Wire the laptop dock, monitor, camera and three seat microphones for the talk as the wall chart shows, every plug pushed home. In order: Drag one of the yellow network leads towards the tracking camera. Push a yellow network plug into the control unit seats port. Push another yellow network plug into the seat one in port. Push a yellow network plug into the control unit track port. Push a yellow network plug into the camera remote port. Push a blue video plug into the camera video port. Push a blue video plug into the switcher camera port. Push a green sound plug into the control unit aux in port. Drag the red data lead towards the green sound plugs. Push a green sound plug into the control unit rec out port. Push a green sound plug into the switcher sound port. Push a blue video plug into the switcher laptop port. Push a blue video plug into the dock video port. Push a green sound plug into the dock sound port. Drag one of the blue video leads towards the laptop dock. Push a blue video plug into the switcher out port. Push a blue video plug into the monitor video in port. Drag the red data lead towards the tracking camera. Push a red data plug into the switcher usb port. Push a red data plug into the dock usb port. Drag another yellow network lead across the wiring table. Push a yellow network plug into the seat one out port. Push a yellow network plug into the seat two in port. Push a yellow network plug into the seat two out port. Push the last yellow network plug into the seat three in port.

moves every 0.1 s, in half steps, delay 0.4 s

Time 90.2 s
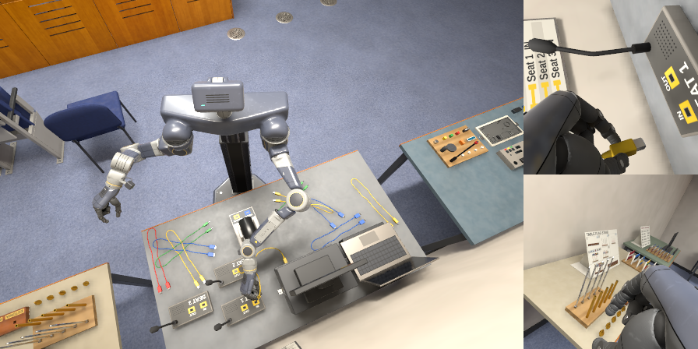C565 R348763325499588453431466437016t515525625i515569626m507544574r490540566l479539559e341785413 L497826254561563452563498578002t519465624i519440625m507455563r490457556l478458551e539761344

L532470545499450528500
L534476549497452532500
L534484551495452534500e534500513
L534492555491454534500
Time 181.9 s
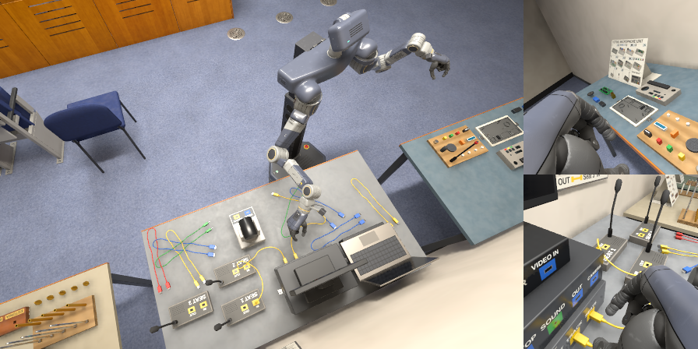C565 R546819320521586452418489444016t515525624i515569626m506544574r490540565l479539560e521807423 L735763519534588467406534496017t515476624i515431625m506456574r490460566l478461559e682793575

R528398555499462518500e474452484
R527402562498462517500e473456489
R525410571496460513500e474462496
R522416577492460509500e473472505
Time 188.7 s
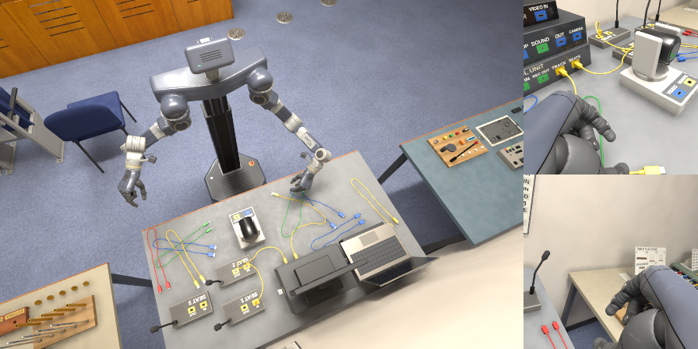C565 R373763343515588455456466417016t515525624i515569626m506544574r490540566l479539560e338787421 L540836389440580507515503599015t515474624i515432625m506456574r490460566l479461559e544814481

L490526504498504499500
hold
hold
hold
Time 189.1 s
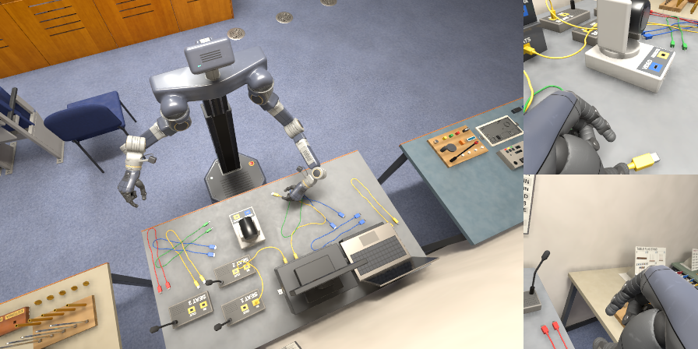C565 R373763343515588456456466417016t515525624i515569626m506544574r490540566l479539560e338787421 L532854386442579522536500593015t515474624i515432625m506456574r490460566l479461559e545811469

hold
hold
L485518509500496500500
L472536517502492501500
L471538518
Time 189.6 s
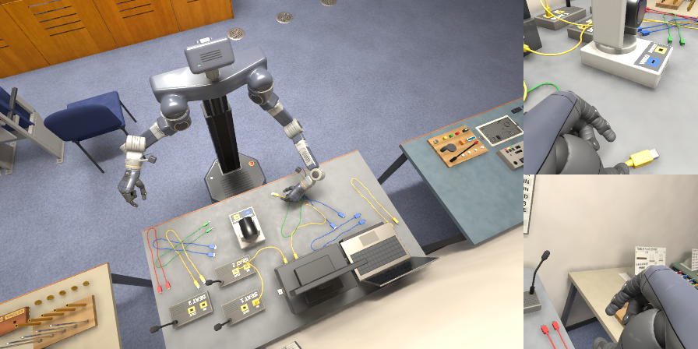C565 R372763343515588455456466417016t515525624i515569626m506544574r490540566l479539560e338787421 L531856386443579523537501593015t515474624i515432625m506456574r490460566l479461559e544812469

L477532514500496500500
L481526510
L484520507
L491510505
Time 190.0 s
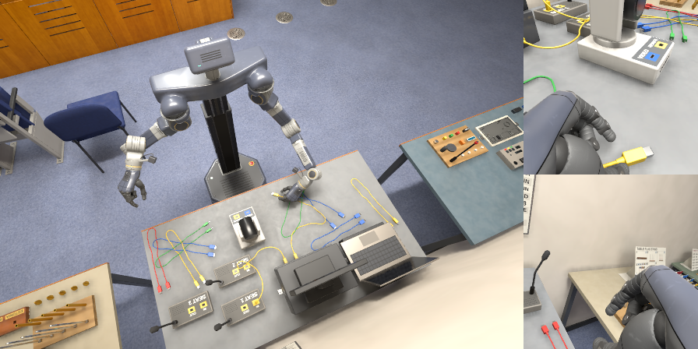C565 R373763343515588456456466417016t515525624i515569626m506544574r490540566l479539560e338787421 L527861388442579521534500594015t515474624i515432625m506456574r490460566l479461559e541815471

hold
hold
hold
hold
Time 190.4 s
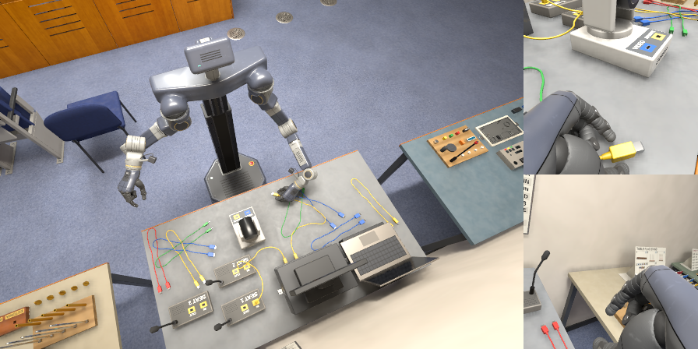C565 R372763343515588455456466417016t515525624i515569626m506544574r490540566l479539560e338787421 L524866389442579521533500594015t515474624i515432625m506456574r490460566l479461559e538818474

hold
L502498501
hold
L501500503
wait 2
Lt500495500i500504500
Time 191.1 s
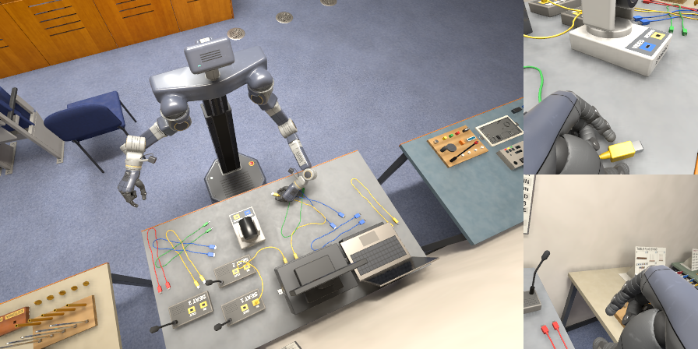C565 R372763343515588455456466417016t515525624i515569626m506544574r490540566l479539560e338787421 L524866389442579521533500594015t515474624i515432625m506456574r490460566l479461559e537818474

hold
Li500504500
Lt500496500i501505500
Lt500497500
Lt500497500i501505500
Lt500496500i500505500
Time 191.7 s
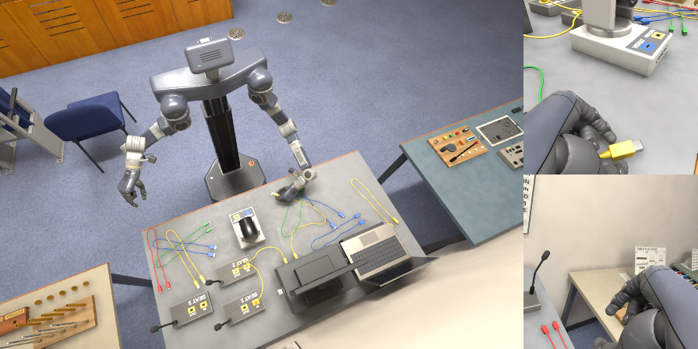C565 R372763343515588455456466417016t515525624i515569626m506544574r490540566l479539560e338787421 L524866389442579521533500594010t515470624i515435625m506456574r490460566l479461559e537818474

Lt500498499i500503499
Lt501490497i501509497m500500498r500500498l500500499
Lt502483493i503516493m500500497r500500497l500500497
Lt502480493i503518493m500500497
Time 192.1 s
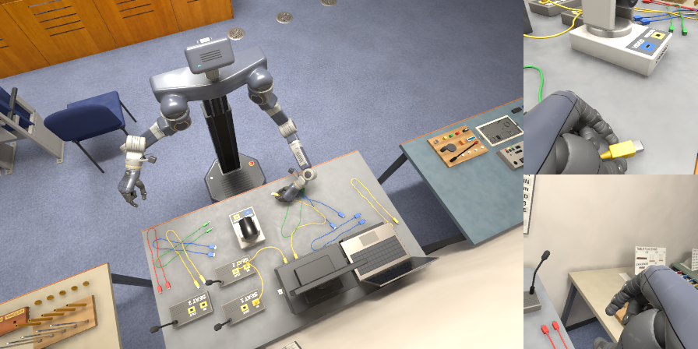C565 R372763343515588455456466417016t515525624i515569626m506544574r490540566l479539560e338787421 L524866389442579521533500594005t515468624i516439626m506456574r490460566l479461559e537818474

Li503519493m500500497r500500497
Lm500500497r500500497l501499498
Lm500500497l501499498
Lm500500497r500500497l500499498
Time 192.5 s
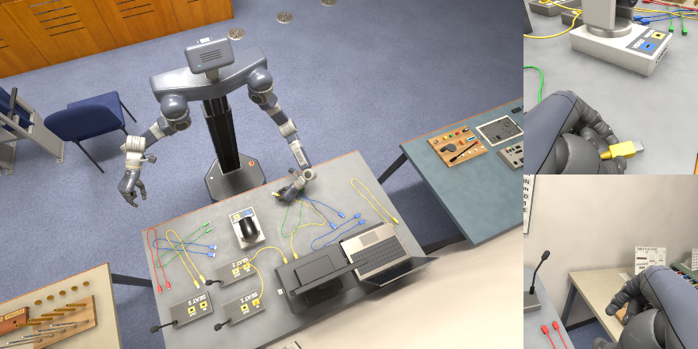C565 R372763343515588455456466417016t515525624i515569626m506544574r490540566l479539560e338787421 L524866389442579521533500594003t516466624i516441625m506456572r490460564l479461557e537818474

L499484502
L500456500499500497500m500500497r500499497l500500498
L494424500494502489500e511496515
L479396498486508475500m500500497r500499498l500499498e513494521
L462384497480512464500
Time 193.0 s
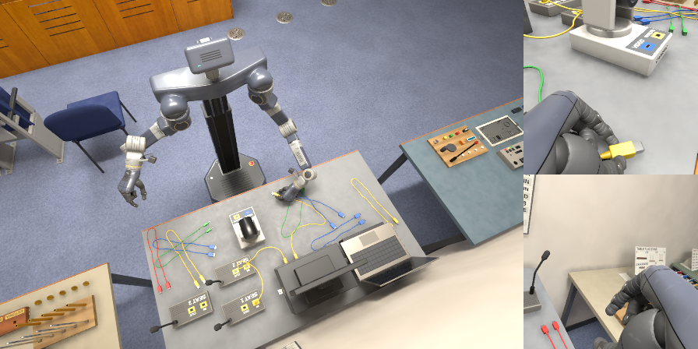C565 R372763343515588455456466417016t515525624i515569626m506544574r490540566l479539560e338787421 L524866389442579521533500594003t515466624i516441625m506456569r490460561l479460555e537818474

L445384497474514457500m500500497r500499499l500499498
L434392492471516454500
L425406489468516450500
L420422485468516452500m500499499r499499499e522478462
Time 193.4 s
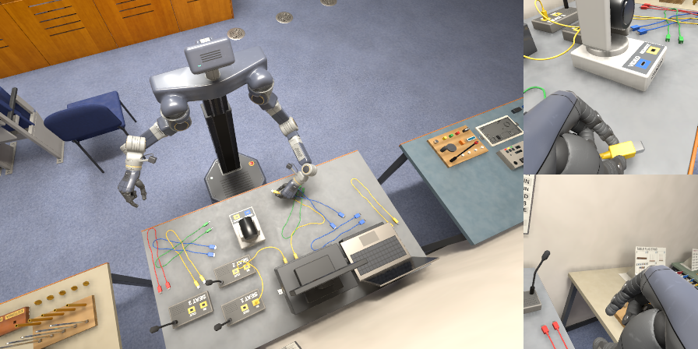C565 R373763343515588456456466417016t515525624i515569626m506544574r490540566l479539560e338787421 L522851389450585518535501594003t515466624i516441625m506456566r490459558l479459552e539817477

L419434482467518454500
L418446479467520454500
R501498503 L415458476467522454500
L417470470468526457500
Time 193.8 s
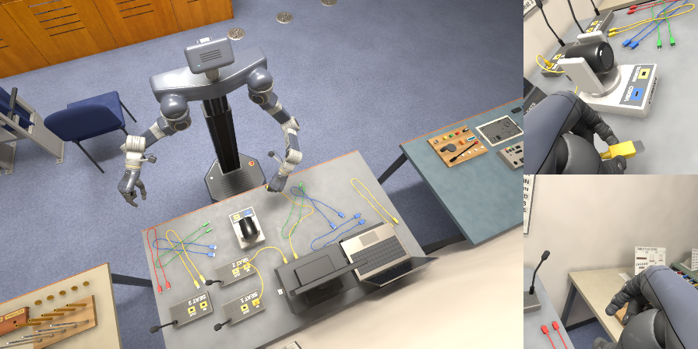C565 R372763343515588455456466417016t515525624i515569626m506544574r490540566l479539560e338787421 L510829386484599502547506588003t515466624i516441625m506456563r490458557l478458551e541815475

L420482467467528459500
L424498465466530462500e486480445
L429516462465534464500e485486462
L436542456465536469500e485500483
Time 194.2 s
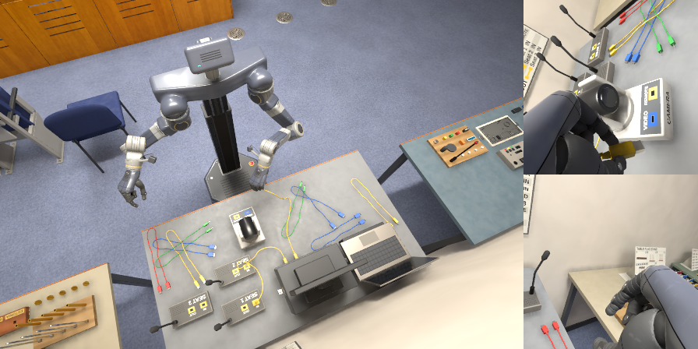C565 R372763343515588455456466417016t515525624i515569626m506544574r490540566l479539560e338787421 L493817380518596478562507579003t515466624i516441625m506455562r490458556l478458551e544809461

L444570451466538473500
L457594452473532480500
L472606456487524490500
L484598465495514496500
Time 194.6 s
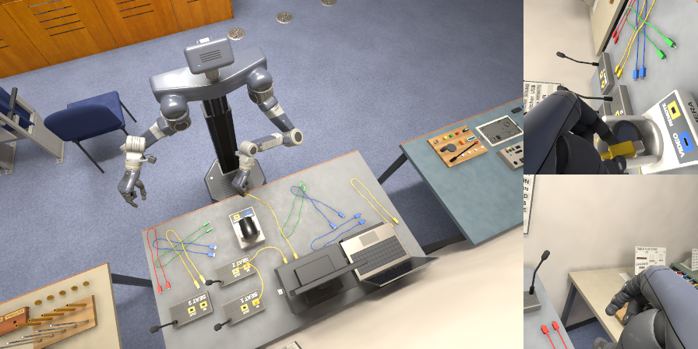C565 R372763343515588456456466417016t515525624i515569626m506544574r490540566l479539560e338787421 L475817369536576445582503558003t515466624i516441625m506455562r490458556l478458551e540805448

L493574475498506499500
L498548488
hold
L503504503
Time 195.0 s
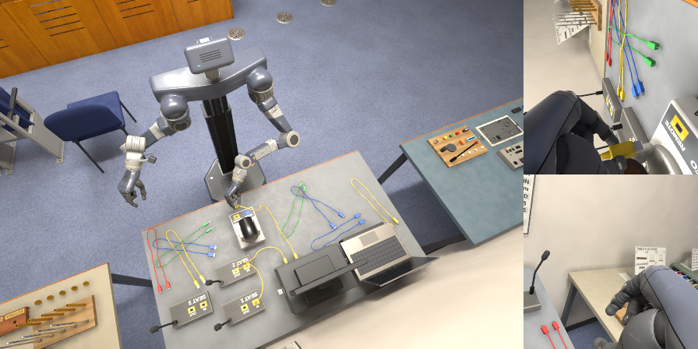C565 R372763343515588455456466417016t515525624i515569626m506544574r490540566l479539560e338787421 L466833359532562428591500540003t515466624i516441625m506455562r490458556l478458551e537808449

hold
hold
hold
hold
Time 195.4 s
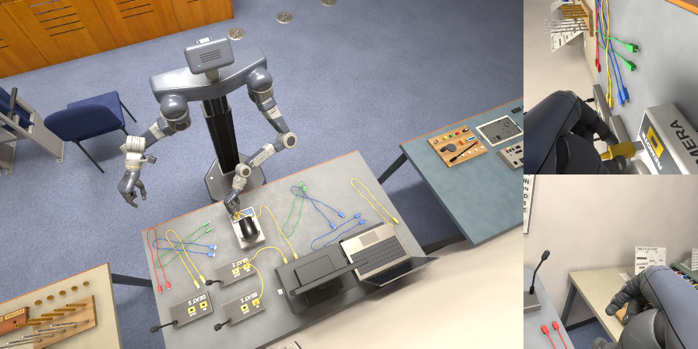C565 R372763343515588456456466417016t515525624i515569626m506544574r490540566l479539560e338787421 L464844355530561427593499538003t515466624i516441625m506455562r490458556l478458551e534811450

L502504501501500503500
L503510499502502505500
L503512499502502505500
L500510500
L499510502
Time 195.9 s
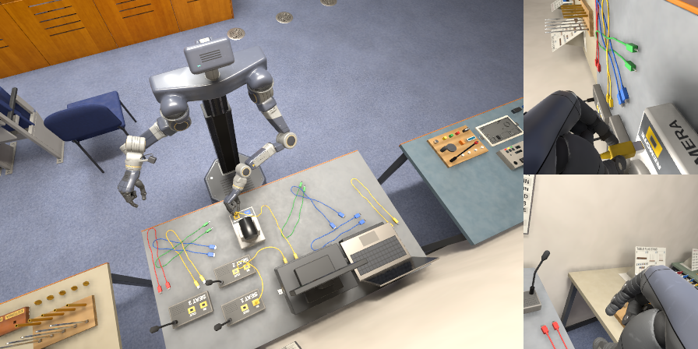C565 R372763343515588455456466417016t515525624i515569626m506544574r490540566l479539560e338787421 L465844356530561427593500538003t515466624i516441625m506455562r490458556l478458551e534811450

L501508503
L500508504
L501508503
L501506503
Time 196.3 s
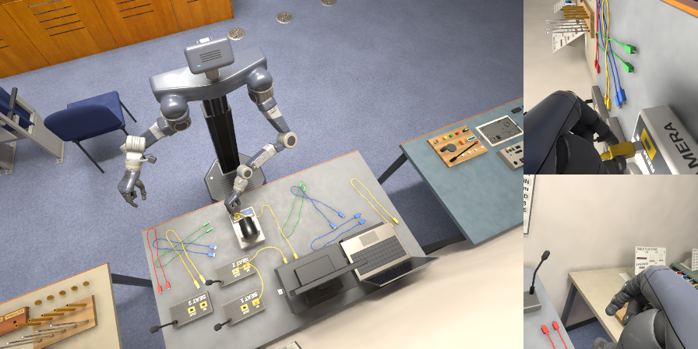C565 R372763343515588456456466417016t515525624i515569626m506544574r490540566l479539560e338787421 L465847355528563428593502537003t515466624i516441625m506455562r490458556l478458551e535811450

hold
L502504501502500501500
hold
hold
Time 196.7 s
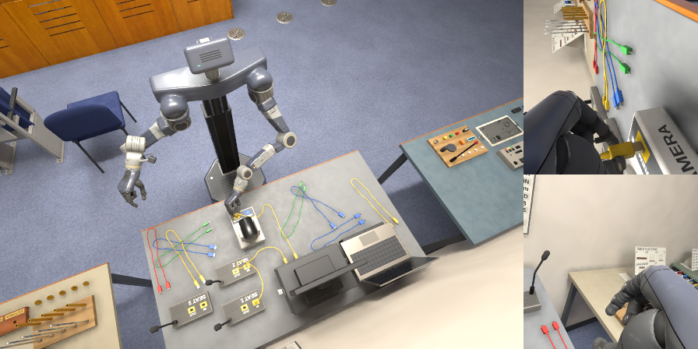C565 R372763343515588455456466417016t515525624i515569626m506544574r490540566l479539560e338787421 L464849355528563428593502537003t515466624i516441625m506455562r490458556l478458551e534812451

L501504503500500500500
Lt503477491i504522490m500500501r500499500
L503508503t505470487i506529485
L506510502t505469486i505530484
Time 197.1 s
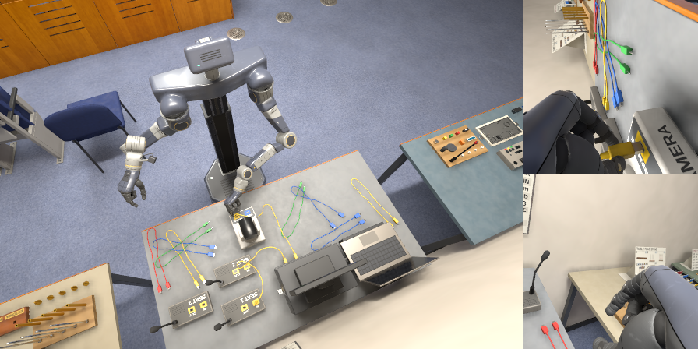C565 R372763343515588455456466417016t515525624i515569626m506544574r490540566l479539560e338787421 L464849355527564428593502537003t514466624i516441625m506455562r490458556l478458551e534811451

L507512503i504531484
L509514504t506469486
L509518504i506531484
L510520502
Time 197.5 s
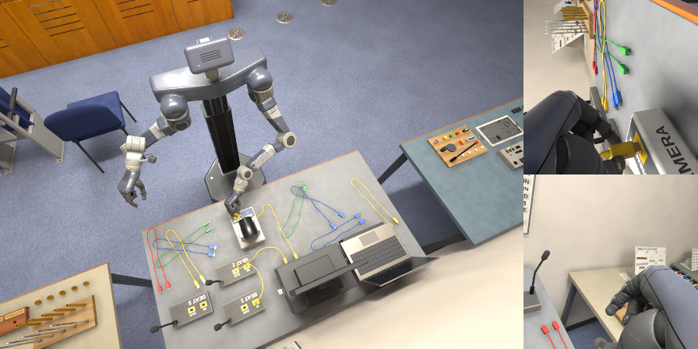C565 R372763343515588456456466417016t515525624i515569626m506544574r490540566l479539560e338787421 L464850355527564428593502537002t515465624i519441625m506455563r490457556l478458551e534812451

L513522501
L513522501
L512522503
L514524502
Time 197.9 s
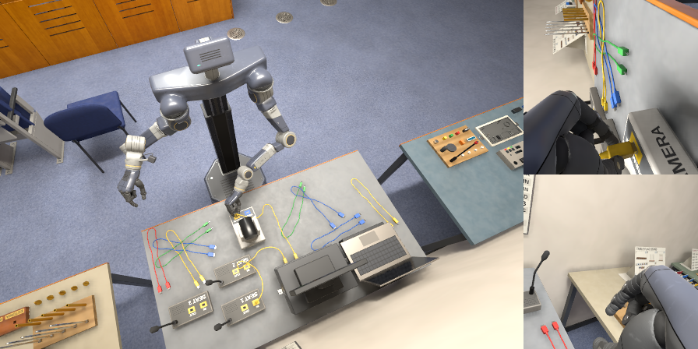C565 R372762343515588455456466417016t515525624i515569626m506544574r490540566l479539560e338787421 L465851356526563427593503536002t513465624i516441625m506455563r490457556l478458551e534812453

Lt506470486
hold
hold
L509512499
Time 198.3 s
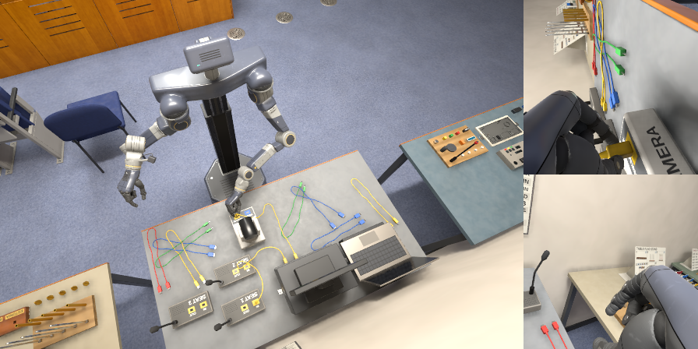C565 R372763343515588455456466417016t515525624i515569626m506544574r490540566l479539560e338787421 L465852356526563427593504536002t513464623i516440625m506455563r490457556l478458551e534813454

L506504500
L504500500
L502496501e505490489
hold
hold
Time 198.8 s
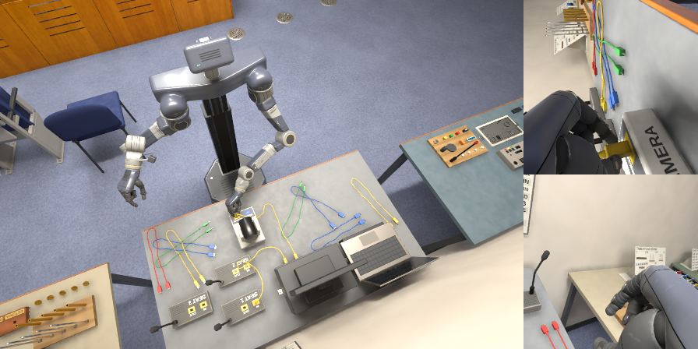C565 R372763343515588455456466417016t515525624i515569626m506544574r490540566l479539560e338787421 L465852356526563427593504536001t512463623i515439625m506455563r490457556l478458551e534813454

L503498503
hold
Lt503477490i504525489
Lt501492497i501509497
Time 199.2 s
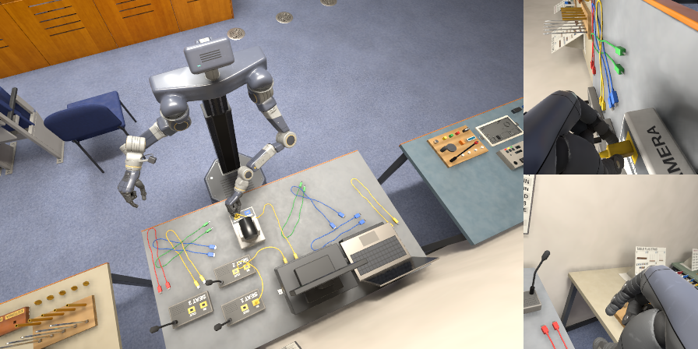C565 R372763343515588456456466417016t515525624i515569626m506544574r490540566l479539560e338787421 L465852356527564428593503537002t514464623i516440625m506455563r490457556l478458551e534812452

Lt500501500i500499500
L502500501t500502500i500498500
L501498503t500503500i500497500
L500494504t500504500i500497500
L498490510t501510501i500491500m500502503r500502503l500502504
L495482517i499493500m500501503r500501503l500501503
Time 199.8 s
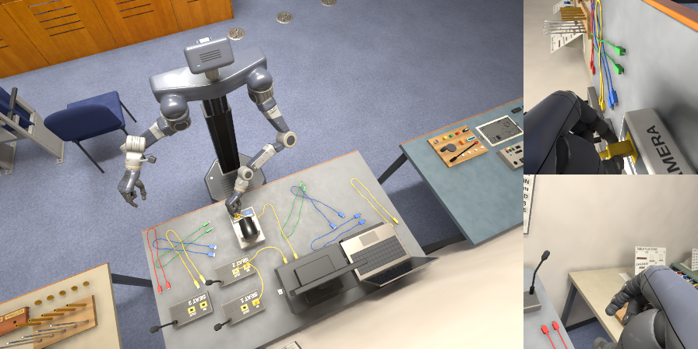C565 R372763343515588455456466417016t515525624i515569626m506544574r490540566l479539560e338787421 L465852356527564428593502537004t513465623i516437626m506455563r490457556l478458551e534812452

L494472521t501507501i499496500m500502508r500502507l501502506
L494458515t501503500m500501507r500500504l501501503
L500446506m500500506r500500504l500500502
L501428503m500499503r500500502l500500502
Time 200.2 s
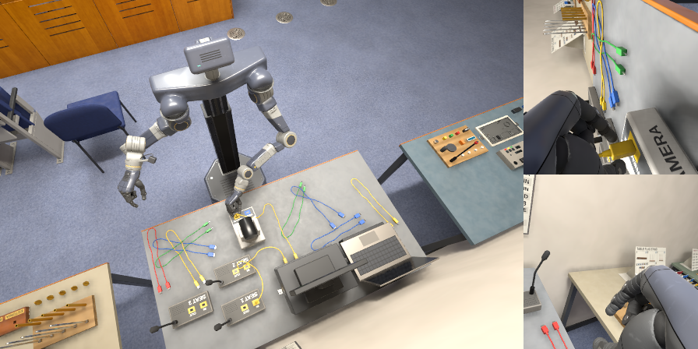C565 R372763343515588456456466417016t515525624i515569626m506544574r490540566l479539560e338787421 L465851357527564428593502537013t514472624i516431626m506456565r490458558l478459552e534812453

L500412500r500500502
L499400502m500500502r500500502
L500398504l501500502
L501404503r500501501e516450457
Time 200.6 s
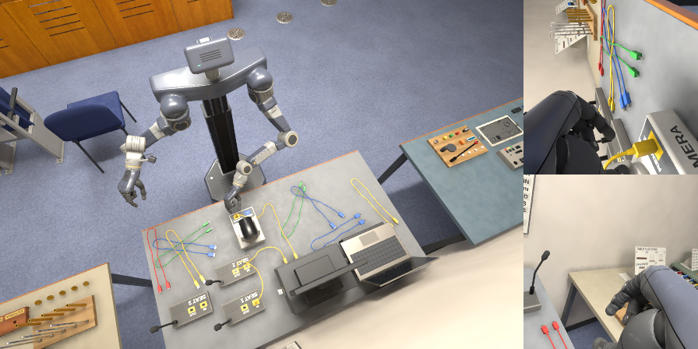C565 R372763343515588455456466417016t515525624i515569626m506544574r490540566l479539560e338787421 L464841359527564428593502537018t515477624i515429626m506457572r490459563l478460556e536810452

L501414503e512450460
L501432503
L501454503
L501476503
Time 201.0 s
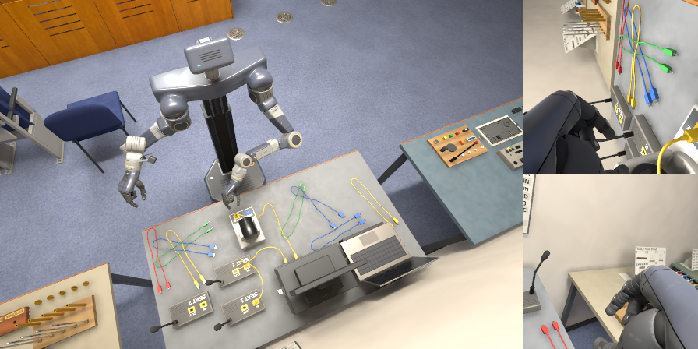C565 R372763343515588455456466417016t515525624i515569626m506544574r490540566l479539560e338787421 L464820359527564428593502537019t515477624i515429626m506457574r490459565l479461559e540802444

hold
hold
hold
B504500500
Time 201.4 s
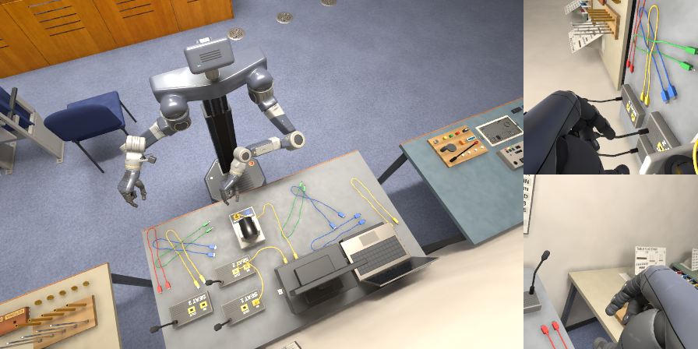C565 R372763343515588455456466417016t515525624i515569626m506544574r490540566l479539560e338787421 L464807359527564428593502537019t515477624i515429626m506457574r490460566l479461559e542794437

B514499500
B527498499
B537497499
B540497499
B536497500
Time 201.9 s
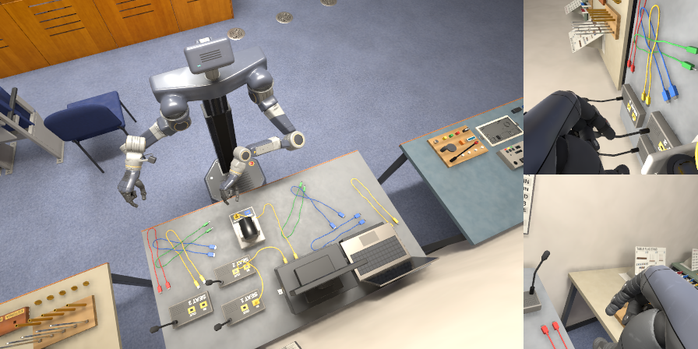C565 R372762343515588455456466417016t515525624i515569626m506544574r490540566l479539560e339787420 L464807359527564428593502537019t515477624i515429626m506457574r490460566l479461559e542793436

B525498500
B511499500
hold
hold
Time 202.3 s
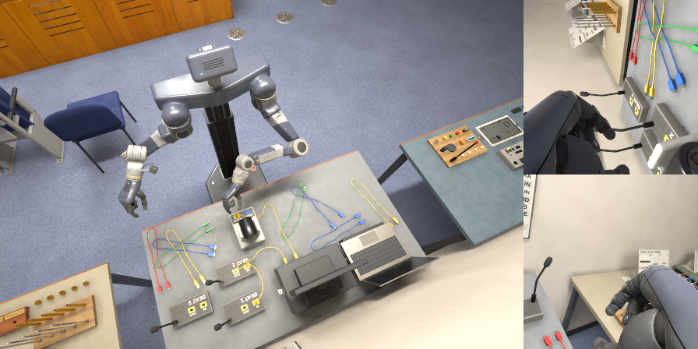C565 R377763326515588456456466417016t515525624i515569626m506544574r490540566l479539560e344787403 L469807342527564428593502537019t515477624i515429626m506457574r490460566l479461559e547793419

hold
hold
hold
hold
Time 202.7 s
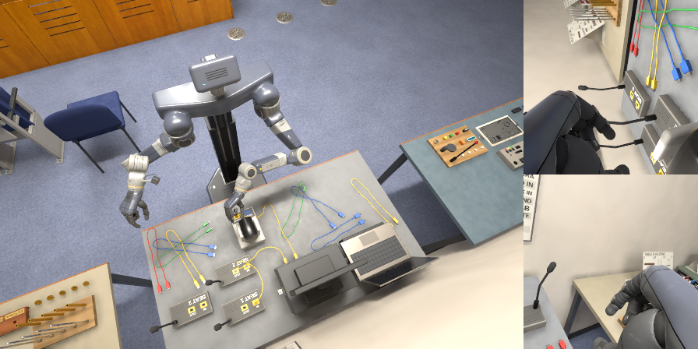C565 R379763322515588456456466417016t515525624i515569626m506544574r490540566l479539560e345787401 L470807338527564428593502537019t515477624i515429626m506457574r490460566l479461559e548793416

hold
hold
hold
L514484503500492500500
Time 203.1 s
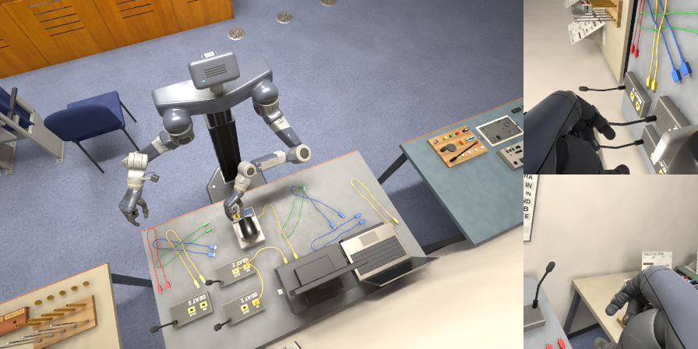C565 R379763323515588456456466417016t515525624i515569626m506544574r490540566l479539560e345787401 L470807339527564428593502537019t515477624i515429626m506457574r490460566l479461559e548793417

L529472503500482500500
L545470507503468503500
L559474509509458506500
L573476510513450510500
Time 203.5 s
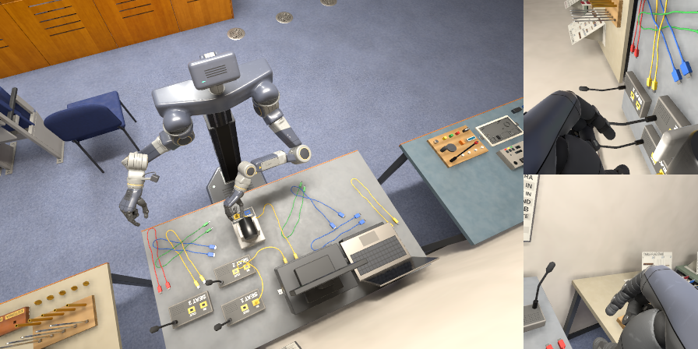C565 R378762323515588455456466417016t515525624i515569626m506544574r490540566l479539560e345787401 L470807339527564428593502537019t515477624i515429626m506457574r490460566l479461559e548793416

L584480510516446513500
L589486510517446518500e505492498
L591488511516446519500
L592492512513446520500
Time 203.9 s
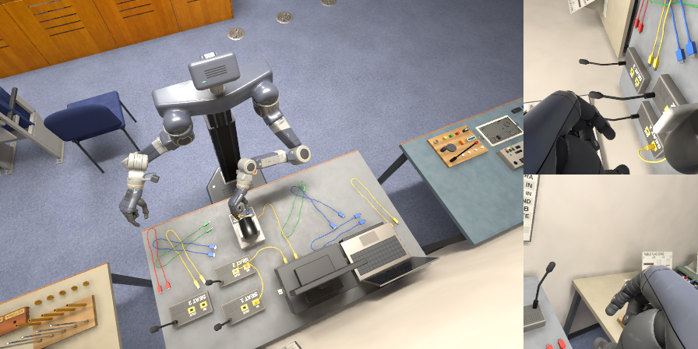C565 R379763323515588456456466417016t515525624i515569626m506544574r490540566l479539560e345787401 L480801340540566437583503556019t515477624i515429626m506457574r490460566l479461559e547793415

L592496513511446522500
L592498513508446523500
L592498513505446524500
L592502513505446524500e514506519
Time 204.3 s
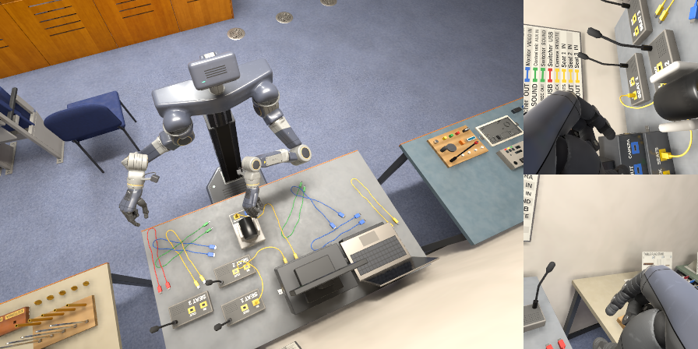C565 R379763323515588455456466417016t515525624i515569626m506544574r490540566l479539560e345787401 L499798343551578465554503584019t515477624i515429626m506457574r490460566l479461559e548792415

L589506515503448525500e513506520
L588506516498448525500e512512524
L586508516495446524500e508516527
L586512517493446523500
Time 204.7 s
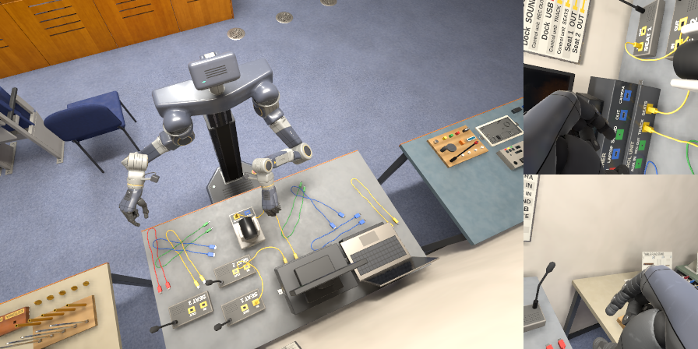C565 R379763323515588455456466417016t515525624i515569626m506544574r490540566l479539560e345787401 L518798346545589490516503599019t515477624i515429626m506457574r490460566l479461559e550794419

L583514519490448524500
L580516520488448523500
L579516519487448521500
L576520520485448520500
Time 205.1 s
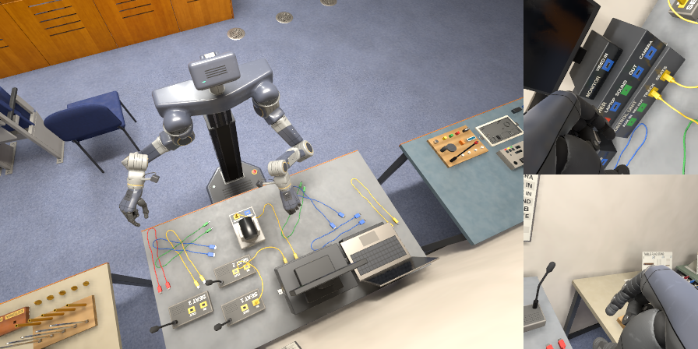C565 R379763323515588455456466417016t515525624i515569626m506544574r490540566l479539560e345787401 L537800349527596505475502597019t515477624i515429626m506457574r490460566l479461559e552797424

L573522521482446518500
L569524521481446516500e494524530
L566526523480448513500e492524529
L564528524478448511500e487528527
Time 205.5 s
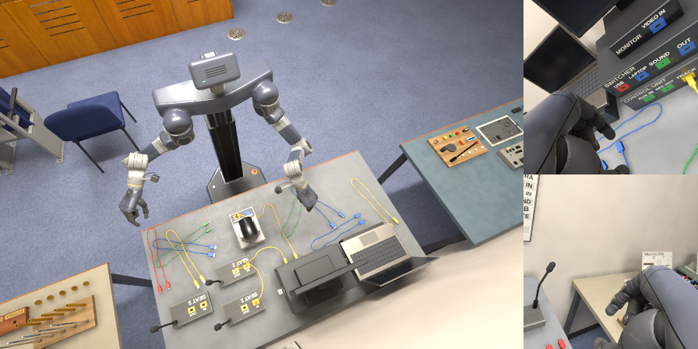C565 R379763323515588455456466417016t515525624i515569626m506544574r490540566l479539560e345787401 L554804353508600504439501579019t515477624i515429626m506457574r490460566l479461559e552802430

L562530523477448510500e481528525
L558532521475446507500e477528525
L554536522474446505500
L551538523476446501500
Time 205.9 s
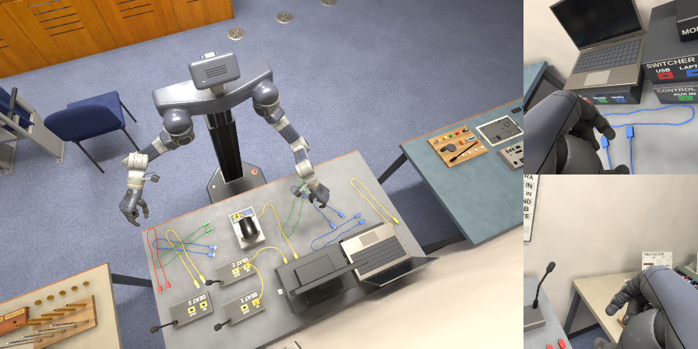C565 R379763323515588455456466417016t515525624i515569626m506544574r490540566l479539560e345787401 L569809356495599490413501549019t515477624i515429626m506457574r490460566l479461559e551807437

L547540523477446499500
L544544520476446497500
L540548518476446495500
L536552517477446493500
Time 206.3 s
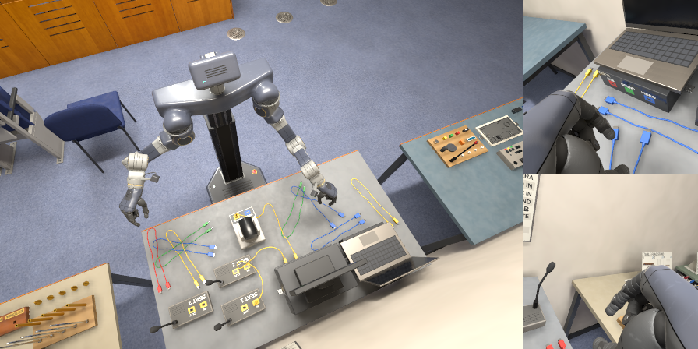C565 R379762323515588455456466417016t515525624i515569626m506544574r490540566l479539560e345787401 L581817360497595470401500510019t515477624i515429626m506457574r490460566l479461559e546813442

L534556516478446491500
L531562515481446488500e490504494
L528568511485444490500
L527576507490448494500
